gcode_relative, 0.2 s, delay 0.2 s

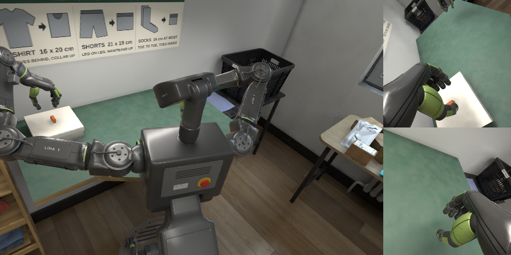R 384 -122 124, -1 -1 -100, 94 -34 0, 35, tips 15 22 125, 21 72 126, 4 72 125, -12 73 121, -27 74 110. L 393 453 206, 0 3 -100, -29 95 3, 40, tips 15 -19 125, 21 -74 125, 4 -74 125, -12 -75 121, -27 -77 109. Base. Camera -531 269 820, 71 -35 -61, -33 -93 16

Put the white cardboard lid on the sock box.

T1 G91 G1 X0.0 Y0.0 Z0.0 A0.0 B0.0 C0.0 S35.5
T2 G91 G1 X0.0 Y0.0 Z0.0 A0.0 B0.0 C0.0 S40.5
